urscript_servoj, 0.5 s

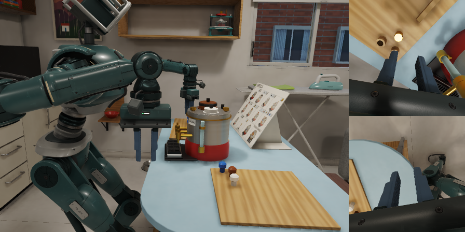R joints 113 104 -99 122 -88 105 -75, 279 -464 191, -1 -1 -100, -100 -6 1, 24. L joints 94 53 -96 108 92 -86 -102, 439 225 139, 0 -1 -100, 39 -92 1, 31. Torso joints 337. Base. Camera 325 -1038 428, 3 97 -24, 100 -3 2
servoj([1.9748, 1.8221, -1.7365, 2.1306, -1.5445, 1.8256, -1.3123]) # right
rq_move(200) # right
servoj([1.6441, 0.9164, -1.6786, 1.8895, 1.6039, -1.5041, -1.7747]) # left
rq_move(184) # left
set_torso([0.337])
set_base([0.000, 0.000, 0.0000])

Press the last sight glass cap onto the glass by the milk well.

servoj([1.4963, 0.9611, -1.7370, 1.8842, 1.4593, -1.3639, -1.9529]) # left
set_base([0.000, 0.000, -0.0003])
